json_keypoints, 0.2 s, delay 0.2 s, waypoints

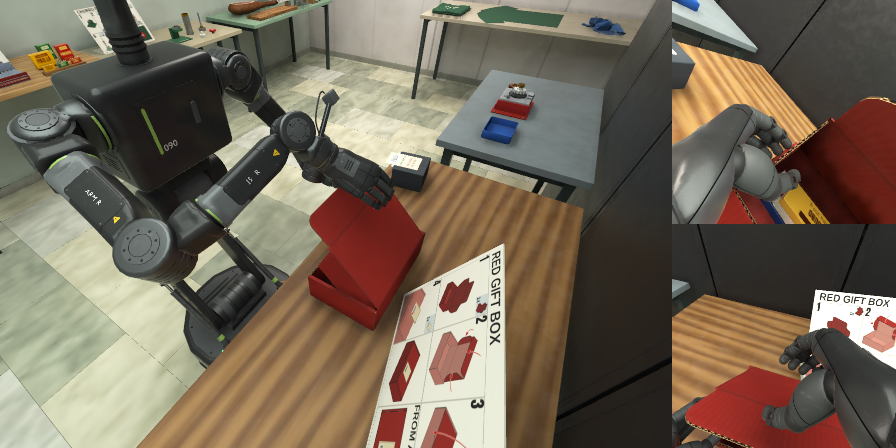R 521 131 274, 5 53 -85, 100 -2 5, 56, tips 15 11 125, 21 83 126, 4 83 126, -13 83 121, -27 85 109. L 500 234 137, 84 -48 -24, -50 -87 0, 26, tips 15 -26 124, 21 -68 125, 4 -67 125, -12 -68 122, -28 -70 109. Base. Camera 754 -369 712, -39 59 -71, 84 54 -1
{"right": {"points": [515.1, 67.8, 376.2, 483.0, 131.6, 272.6, 559.0, 130.4, 276.3], "thumb": [15.2, 11.4, 124.6], "index": [20.7, 82.5, 125.7], "middle": [4.1, 82.6, 125.6], "ring": [-12.5, 83.1, 121.4], "little": [-27.0, 85.0, 108.9]}, "left": {"points": [399.2, 291.9, 165.5, 488.7, 213.8, 136.6, 511.7, 253.8, 136.7], "thumb": [14.9, -26.2, 124.4], "index": [20.9, -67.5, 125.4], "middle": [3.9, -67.0, 125.1], "ring": [-12.5, -68.0, 121.5], "little": [-27.6, -69.8, 109.3]}, "base": [0.0, 0.0, 0.000]}

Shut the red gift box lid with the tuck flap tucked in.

{"right": {"points": [514.8, 67.6, 375.5, 483.6, 131.5, 271.7, 559.5, 130.9, 276.3], "thumb": [15.4, 11.3, 124.5], "index": [20.7, 82.7, 125.7], "middle": [4.1, 82.5, 125.9], "ring": [-12.5, 83.2, 121.3], "little": [-27.1, 85.0, 108.9]}, "left": {"points": [411.1, 288.6, 158.6, 502.6, 212.2, 131.6, 524.9, 253.2, 131.5], "thumb": [15.0, -25.7, 124.0], "index": [20.9, -67.7, 125.4], "middle": [3.9, -67.0, 124.6], "ring": [-12.5, -67.9, 121.6], "little": [-27.6, -69.7, 109.2]}, "base": [-0.1, 0.9, -0.001]}
